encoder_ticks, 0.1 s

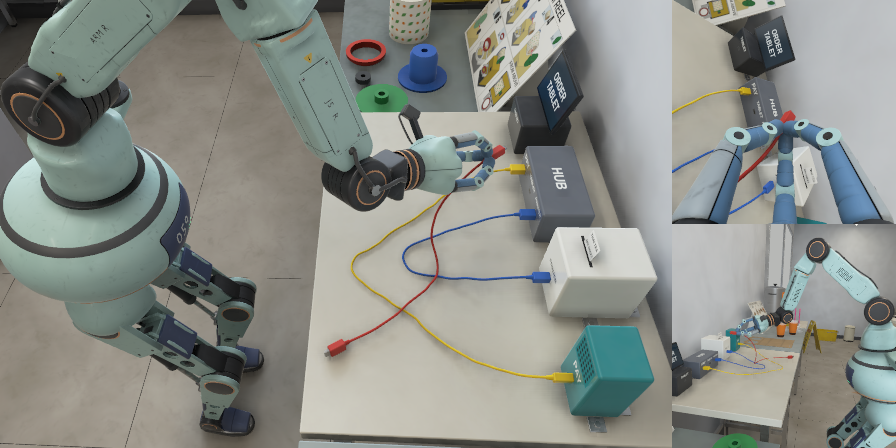R joints 14 37 116 -54 -59 78, 605 20 197, 79 51 -33, 61 -64 48, 1, tips 0 -8 147, 6 3 145, -8 7 147. Torso joints 281. Base. Camera 434 -619 812, -7 63 -78, 100 5 -5
2207,2464,3365,1432,1374,2940,1,0,-8,147,6,3,145,-8,7,147,281,0,0,2048

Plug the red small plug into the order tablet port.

2138,2494,3349,1460,1402,2919,0,0,-3,144,1,1,142,-1,1,143,281,0,0,2048
